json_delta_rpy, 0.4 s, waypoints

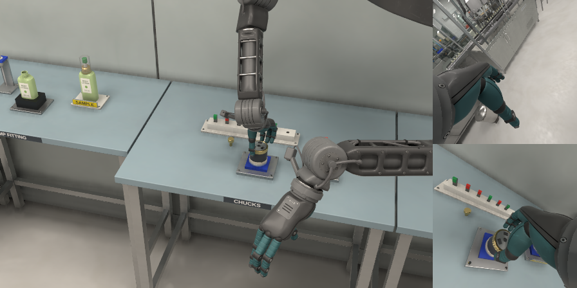R 179 -353 87, 0 0 -100, -95 -32 0, 67, tips 15 6 124, 21 88 126, 4 88 126, -12 87 121. L 599 95 292, 0 0 -100, -100 0 0, 96, tips 15 12 123, 21 -106 124, 4 -106 125, -13 -107 122. Base. Camera 1210 593 1171, -53 -59 -61, -74 67 0

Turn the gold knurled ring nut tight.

{"right": {"position": {"x": 0.6, "y": 1.5, "z": -0.1}, "rotation": {"roll": 0.0, "pitch": -0.1, "yaw": 0.6}, "grip": 0.60, "thumb": {"thumb_x": 0.0, "thumb_y": 6.0, "thumb_z": 0.0}, "index": {"index_x": 0.0, "index_y": -4.0, "index_z": 0.0}, "middle": {"middle_x": 0.0, "middle_y": -5.0, "middle_z": -1.0}, "ring": {"ring_x": 0.0, "ring_y": -5.0, "ring_z": 0.0}}, "left": {"position": {"x": 0.0, "y": 0.1, "z": 0.0}}}
